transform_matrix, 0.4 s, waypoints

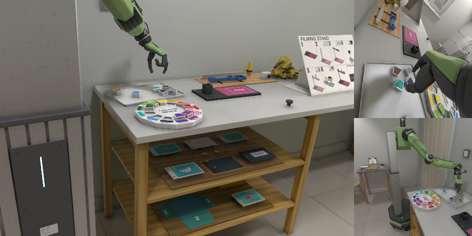R 384 -621 112, -7 3 -100, -52 -85 2, 28, tips 15 17 124, 15 76 126, 6 44 74, -10 40 66. Base. Camera -940 90 488, 78 -49 -38, -51 -86 6
matrix: 0.848 -0.525 -0.071 0.384 -0.524 -0.851 0.025 -0.621 -0.074 0.016 -0.997 0.112; gripper: 0.028; thumb: 0.015 0.017 0.124; index: 0.015 0.076 0.126; middle: 0.006 0.044 0.074; ring: -0.010 0.040 0.066
base: 0.000 0.000 0.000

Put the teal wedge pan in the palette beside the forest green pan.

matrix: 0.848 -0.526 -0.060 0.383 -0.526 -0.850 0.024 -0.622 -0.064 0.011 -0.998 0.046; index: 0.015 0.077 0.126
